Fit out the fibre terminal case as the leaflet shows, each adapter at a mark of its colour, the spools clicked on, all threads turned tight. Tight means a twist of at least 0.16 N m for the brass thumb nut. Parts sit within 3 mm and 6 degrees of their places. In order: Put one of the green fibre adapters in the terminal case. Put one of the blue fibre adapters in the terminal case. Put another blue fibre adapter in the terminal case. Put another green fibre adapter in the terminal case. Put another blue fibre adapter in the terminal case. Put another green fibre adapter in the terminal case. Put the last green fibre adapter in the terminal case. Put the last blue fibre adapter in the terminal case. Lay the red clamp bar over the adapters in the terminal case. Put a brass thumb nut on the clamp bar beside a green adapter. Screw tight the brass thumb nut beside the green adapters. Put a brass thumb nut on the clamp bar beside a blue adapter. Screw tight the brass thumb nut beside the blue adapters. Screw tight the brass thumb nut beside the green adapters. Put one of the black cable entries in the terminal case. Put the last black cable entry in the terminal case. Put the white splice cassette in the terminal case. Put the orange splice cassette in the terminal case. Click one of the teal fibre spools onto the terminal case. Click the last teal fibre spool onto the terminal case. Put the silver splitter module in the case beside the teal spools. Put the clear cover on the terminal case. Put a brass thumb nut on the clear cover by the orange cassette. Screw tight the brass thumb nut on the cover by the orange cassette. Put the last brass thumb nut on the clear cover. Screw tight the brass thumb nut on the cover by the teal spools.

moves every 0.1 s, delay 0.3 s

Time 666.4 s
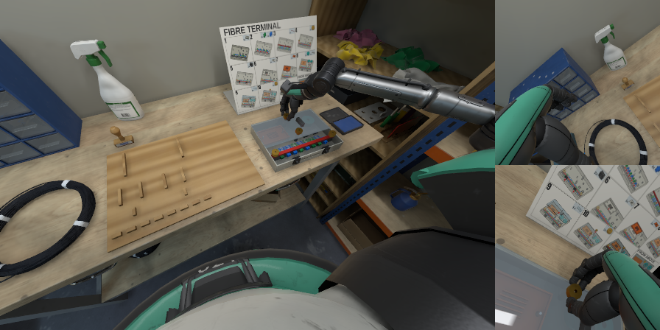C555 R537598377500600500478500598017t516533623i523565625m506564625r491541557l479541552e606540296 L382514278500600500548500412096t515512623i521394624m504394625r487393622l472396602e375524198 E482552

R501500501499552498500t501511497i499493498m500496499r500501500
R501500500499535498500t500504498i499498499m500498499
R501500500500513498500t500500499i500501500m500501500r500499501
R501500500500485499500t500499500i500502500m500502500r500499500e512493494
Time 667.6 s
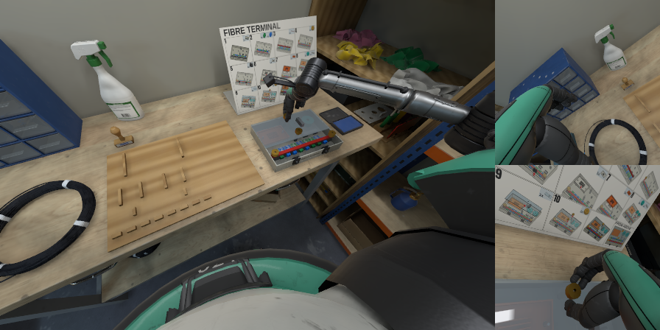C555 R537598377501600499502501600025t516528624i524569625m506567624r490542556l478542551e603543299 L382514278500600500548500412096t515512623i521394624m504394625r487393622l472396602e375524198 E482552

R501499501501457502500t500499500r500500502e497499504
R501499502501457501500r500500502
R500499502501454501500m500501500r500500502l501498503
R500499501501451501500r500500502
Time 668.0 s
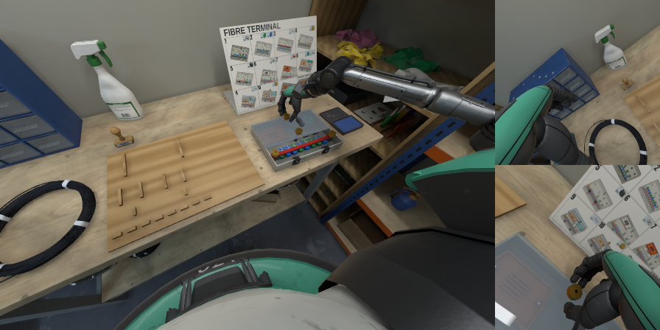C555 R537598377501600499439501579029t515525624i524569625m506569625r490540562l478541554e607541295 L382515278500600500548500412096t515512623i521394624m504394625r487393622l472396602e375524198 E482552

R500500501500449500500r500500502l501499503
R500500501500447500500
R499500501500446500500r500500501e447501535
R499499501501447500500t500501500m500498500l500500501
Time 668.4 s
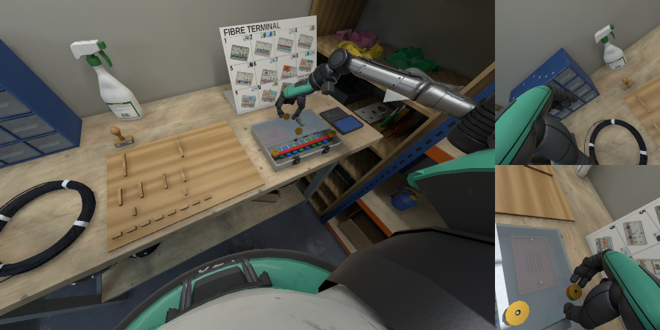C555 R537598377500600500406500533030t515524624i524569625m506570625r490540564l478539557e600543301 L382514278500600500548500412096t515512623i521394624m504394625r487393622l472396602e375524198 E482552

R499499501500464499500t500505500i500496500m500495500
R500500500500484499500
R502500499500497498500t500504500m500495500
R502500499500502499500t500501500i500501500m500499500
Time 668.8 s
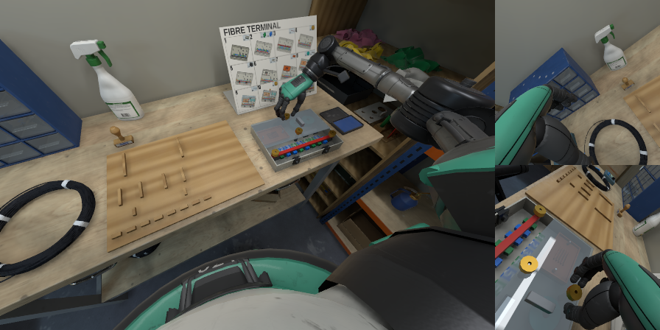C555 R537598377499600500408499460031t515524624i524569625m506570625r490540566l479539559e580545313 L382514278500600500548500412096t515512623i521394624m504394625r487393622l472396602e375524198 E482552

R501500500500519499500t500509497i499496499m500495498r500500499l500500499
R500501500500538500500t501519494i499492498m500491496r500500497l501500497
R501500499499550500500t502523492i499489497m500488495e555500469
R501499498499554501500i499490497r500500497l501501497
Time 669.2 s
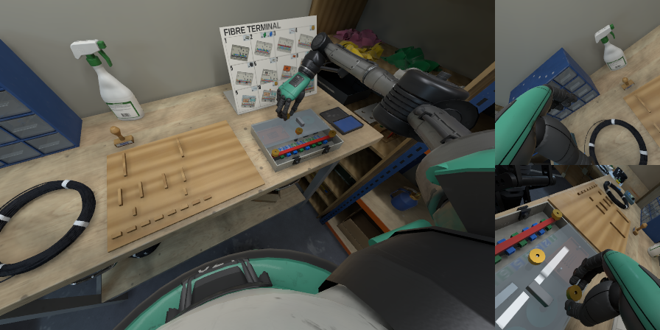C555 R537598377500600500420500440022t515529624i524566625m506565626r490540566l479539559e575544316 L382514278500600500548500412096t515512623i521394624m504394625r487393622l472396602e375524198 E482552

R500499498500554501500m499488495r500500497l501501497
R499499498500552501500t503517494i498491498m499489496
R499499499500549501500t503515495i499492498m500490496r500500497l500500498
R499499499500545501500t502514495i499493498r500500497l500500498
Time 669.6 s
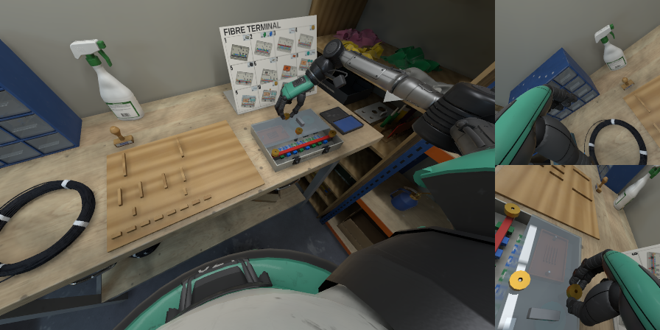C555 R537598377501600500400501499016t515533623i524564625m506564625r490540563l479539556e594544306 L382514278500600500548500412096t515512623i521394624m504394625r487393622l472396602e375524198 E482552

R499500499500543501500t502512496i499494498m500492497l500500498
R499500499500543500500t502511497m499493498r500501498l500501498
R499500499500543500500t502511497i499495499
R500500499500546499500r499501498
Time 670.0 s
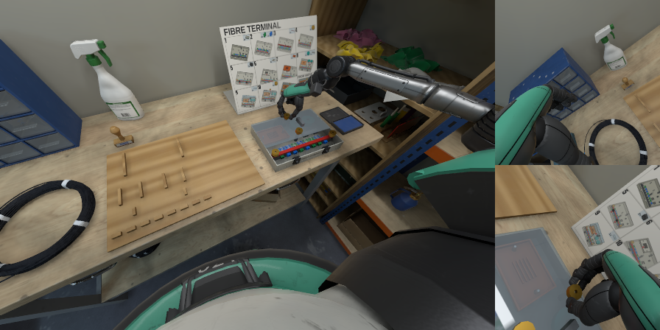C555 R537598377501600499423501564017t515532623i524564625m506564625r490540559l479540554e606541296 L382514278500600500548500412096t515512623i521394624m504394625r487393622l472396602e375524198 E482552

R500501499500550499500t502510497m500492497r499501499l500501499
R500501500500553499500t501509497
R500501501500554499500t501508497m500493497r500502499
R501501501499554499500t500508498i499495498m500494498
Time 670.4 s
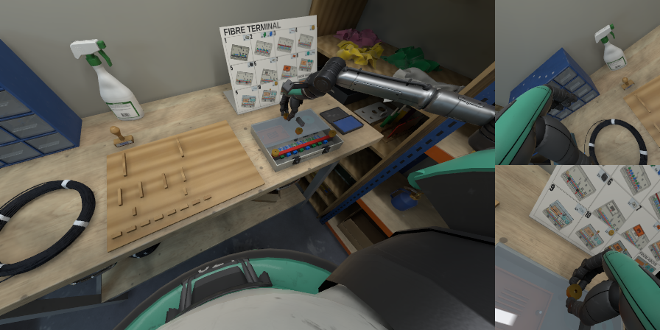C555 R537598377500600500467500594017t515532624i524564625m506564625r491541558l479541552e606541296 L382514278500600500548500412096t515512623i521394624m504394625r487393622l472396602e375524198 E482552

R501501501499553499500t500508498i499496499m500495499e460509527
R501500500500539498500t500504499i500499499m500498499r500499500
R501500499500518498500t500501500i500501501m500501500
R502500499500490499500t501500500i500502501m500502500
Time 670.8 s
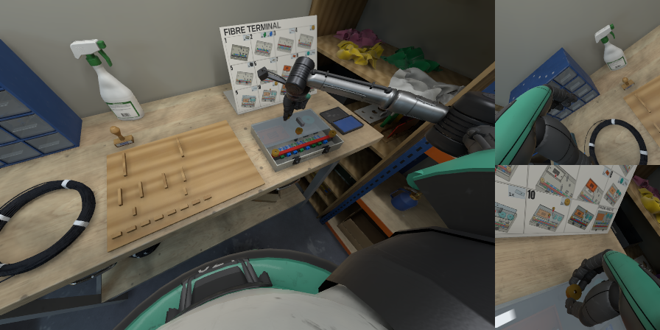C555 R536598378499600500540500592017t516531624i524564625m506563625r490542556l478542551e595546305 L382514278500600500548500412096t515512623i521394624m504394625r487393622l472396602e375524198 E482552

R502499499500465500500t500499500i500502500m500502500
R501499499500450501500t500499500i500503500m500503500
R500498499500446501500t500497500i500504500m500504500
R499498499501445501500
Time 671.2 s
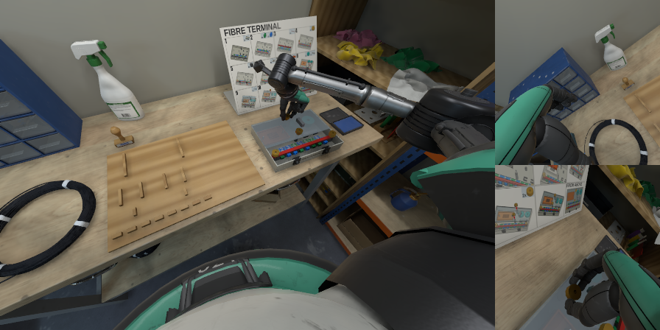C555 R536598377500600500575500567019t516530624i524565625m506564625r490542556l478542551e589548309 L382515278500600500548500412096t515512623i521394624m504394625r487393622l472396602e376524198 E482552

R499498499501445501500
R499498499501448501500t499498500m500501500r500500503l500500503e518486484
R500498500502452502500t499498500m500501500r500499504l500499503
R501497502502454502500r500499503
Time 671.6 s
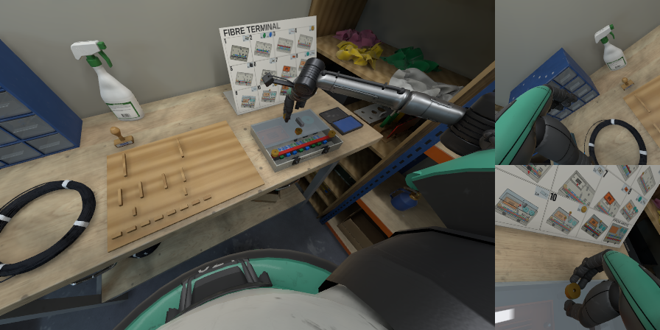C555 R537598377501600499506501600026t516527624i524569626m506568625r490542556l478542551e602543299 L382515278500600500548500412096t515512623i521394624m504394625r487393622l472396602e375524198 E482552

R501498502501456502500r500500502l501498503
R500498502501456501500t500499500r500500502l501498503
R499498501501454501500l501499503
R500499501501451501500r500500502l500499502
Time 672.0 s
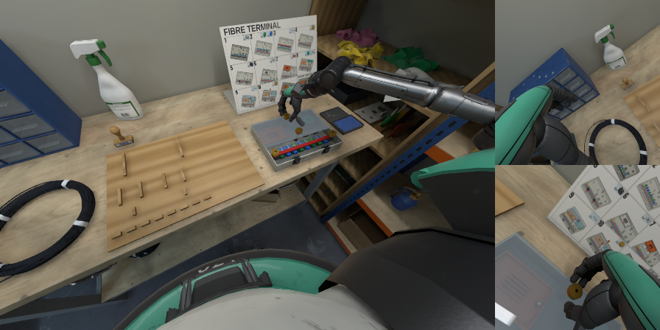C555 R537598377501600499447501585029t515525624i524570626m506569625r490541559l478541553e607539295 L382514278500600500548500412096t515512623i521394624m504394625r487393622l472396602e375524198 E482552

R500500501500449501500r500500502l500500502
R500500501500447500500r500500502
R500499501501446500500r500500502l500500502
R499499501501447500500r500500502
